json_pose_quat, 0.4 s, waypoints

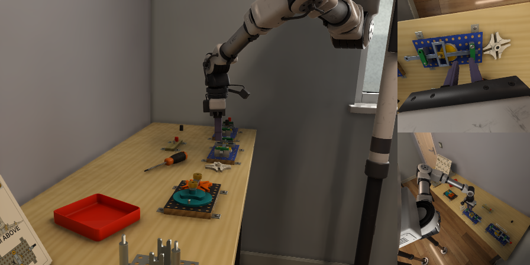R 574 194 76, -6 -3 -100, -40 92 -1, 24. Base. Camera 108 1233 350, 45 -87 -23, -89 -46 3
{"arm": {"position": [0.574, 0.194, 0.076], "rotation": [0.031, 0.205, -0.978, 0.011], "gripper": 0.024}, "base": [0.000, 0.000, 0.000]}

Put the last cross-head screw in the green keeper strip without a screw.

{"arm": {"position": [0.618, 0.179, 0.079], "rotation": [0.056, 0.568, -0.819, 0.047]}}
